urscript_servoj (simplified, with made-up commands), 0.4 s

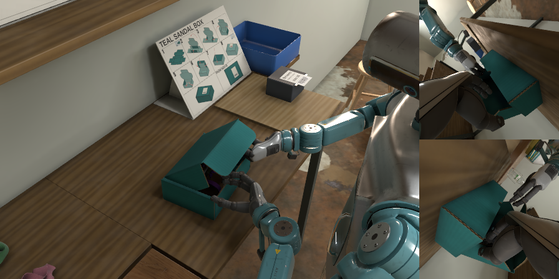R joints 13 54 -42 129 -37 -26 -8, 484 -181 105, 99 -14 -7, 14 99 0, 0, tips 16 28 124, 21 41 122, 4 41 122. L joints 39 36 -79 129 -39 -50 -11, 439 13 111, 100 1 -7, -1 100 0, 56, tips 15 -11 124, 21 -82 125, 4 -82 125. Torso joints 340. Base. Camera 163 682 853, 33 -71 -62, -91 -42 -1
right: servoj([0.2187, 0.9350, -0.7281, 2.2487, -0.6440, -0.4509, -0.1398])
right: rq_move(255)
right: set_thumb([0.016, 0.028, 0.124])
right: set_index([0.021, 0.041, 0.122])
right: set_middle([0.004, 0.041, 0.122])
left: servoj([0.6837, 0.6208, -1.3840, 2.2555, -0.6809, -0.8689, -0.1908])
left: rq_move(105)
left: set_thumb([0.015, -0.011, 0.124])
left: set_index([0.021, -0.082, 0.125])
left: set_middle([0.004, -0.082, 0.125])
set_torso([0.340])
set_base([0.000, 0.000, 0.0000])

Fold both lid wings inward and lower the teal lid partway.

right: servoj([0.2195, 0.9347, -0.7297, 2.2477, -0.6420, -0.4506, -0.1397])
right: set_thumb([0.018, 0.041, 0.120])
right: set_index([0.019, 0.029, 0.116])
right: set_middle([0.004, 0.041, 0.123])
left: servoj([0.7255, 0.8536, -1.3431, 2.3373, -0.5692, -0.6810, -0.1130])
left: rq_move(106)
set_base([0.000, 0.000, 0.0001])
